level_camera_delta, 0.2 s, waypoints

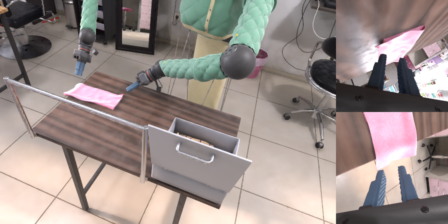R -420 834 1130, -18 75 -64, -27 -66 -70, 22. L -124 828 1019, -79 59 -16, -28 -58 -76, 20. Camera 1653, 7 69 72, 100 -10 0

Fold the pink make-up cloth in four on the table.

R501492504501499499500 L505492500502500498500
